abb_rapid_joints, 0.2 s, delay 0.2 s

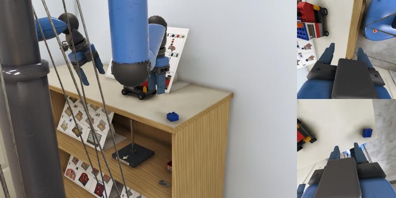R joints -28 -7 114 0 -107 45, 349 -67 96, 0 1 -100, -27 -96 -1, 47. L joints -15 -43 139 0 -76 -79, 250 170 123, 33 -9 -94, -94 5 -34, 73. Torso joints 760. Base. Camera -445 -737 458, 69 62 -36, 66 -75 -3
T_ROB_R: MoveAbsJ [-28.5,-7.2,114.5,0.5,-106.9,44.5], vmax, fine, tool0;
T_ROB_R: g_MoveTo 47.3;
T_ROB_L: MoveAbsJ [-15.2,-43.0,139.4,-0.2,-76.4,-78.7], vmax, fine, tool0;
T_ROB_L: g_MoveTo 72.7;
Set_torso [760.3];
Set_base [0.0,0.0,0.0];

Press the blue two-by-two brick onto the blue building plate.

T_ROB_R: MoveAbsJ [-15.3,-14.5,114.2,-0.1,-99.5,37.6], vmax, fine, tool0;
T_ROB_L: MoveAbsJ [-15.0,-42.9,139.4,-0.1,-76.4,-78.9], vmax, fine, tool0;
Set_base [0.1,0.1,0.0];
